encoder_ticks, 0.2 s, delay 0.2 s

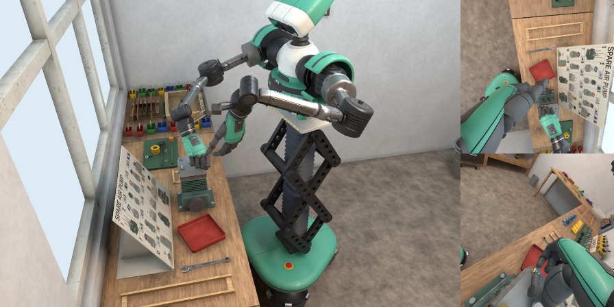R joints 75 8 -83 62 103 -62 -53, 487 113 192, 0 0 -100, -15 99 0, 4, tips 18 33 107, 18 60 108, 7 44 74, -9 40 66, -21 39 59. L joints 95 71 -72 90 -69 91 -49, 501 302 450, 32 -85 -41, 8 -41 91, 10, tips 69 -88 87, 29 -109 120, 5 -116 127, -18 -110 121, -41 -93 104. Torso joints 382. Base. Camera 838 1257 1057, -31 -77 -56, -91 40 -4
2906,2144,1106,2759,3220,1342,1445,4,18,33,107,18,60,108,7,44,74,-9,40,66,-21,39,59,3124,2860,1234,3068,1263,3080,1489,10,69,-88,87,29,-109,120,5,-116,127,-18,-110,121,-41,-93,104,382,0,0,2048

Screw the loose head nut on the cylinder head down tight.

2937,2206,1039,2884,3134,1470,1721,0,18,37,104,19,54,105,7,44,72,-9,40,64,-21,39,59,3125,2859,1234,3068,1263,3081,1490,10,68,-87,87,29,-110,120,5,-117,127,-18,-110,121,-41,-93,105,381,0,0,2048
